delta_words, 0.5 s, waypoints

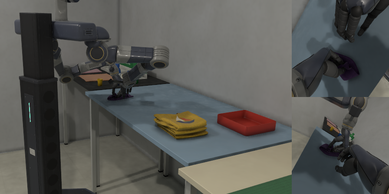R -128 509 2008, -6 91 42, -13 -42 90, 20, tips 15 30 125, 21 64 125, 4 65 125, -13 65 122, -28 67 109. L -184 542 2110, -34 94 -2, -94 -34 -6, 7, tips 15 -34 125, 21 -55 126, 4 -57 125, -12 -55 122, -28 -59 110. Base. Camera 564, 1 25 97, 100 -2 0

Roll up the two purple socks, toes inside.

R left 1 open 1t500500500i500500500m500500500r500500499l500500500 L left 3 tipaway 0 close 7t500494499i500507499m500510500r500509499l500510500 B500500500
